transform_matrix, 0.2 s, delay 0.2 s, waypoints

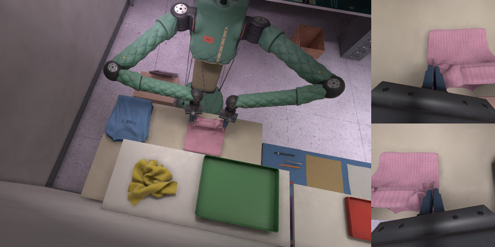R 613 -55 177, 39 0 -92, 23 -97 10, 5. L 614 174 178, 39 0 -92, -23 -97 -10, 4. Camera 1159 -45 1434, -38 -4 -93, -18 98 4
right matrix: 0.891 0.227 0.392 0.613 0.247 -0.969 -0.001 -0.055 0.380 0.098 -0.920 0.177; gripper: 0.005
left matrix: 0.889 -0.231 0.395 0.614 -0.251 -0.968 -0.001 0.174 0.382 -0.098 -0.919 0.178; gripper: 0.004

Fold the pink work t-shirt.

right matrix: 0.845 0.379 0.376 0.662 0.411 -0.912 -0.005 -0.055 0.341 0.159 -0.926 0.244; gripper: 0.001
left matrix: 0.843 -0.383 0.378 0.662 -0.413 -0.911 0.001 0.174 0.344 -0.157 -0.926 0.245; gripper: 0.000
